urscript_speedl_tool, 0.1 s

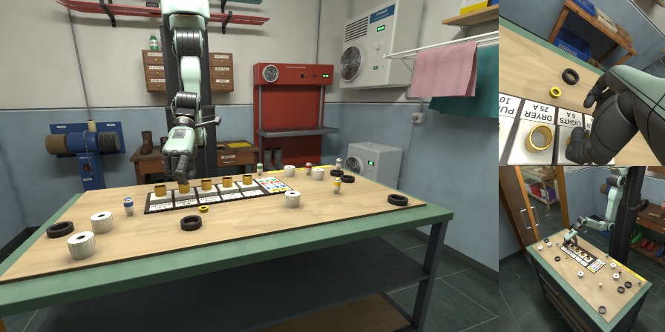R -186 229 647, 0 100 -5, -5 -5 -100, 23, tips 22 27 129, 22 86 130, 8 53 89, -13 49 80. Base. Camera 300, 0 27 96, 100 2 0

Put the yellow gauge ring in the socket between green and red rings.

speedl(in_tool([0.067, 0.056, 0.004, -0.01, 0.00, 0.77]), a=5)
rq_move(203)
set_thumb([0.000, 0.000, 0.000])
set_index([0.000, 0.000, 0.000])
set_middle([0.000, 0.000, 0.000])
set_ring([0.000, 0.000, 0.000])
set_base([0.000, 0.000, 0.00])
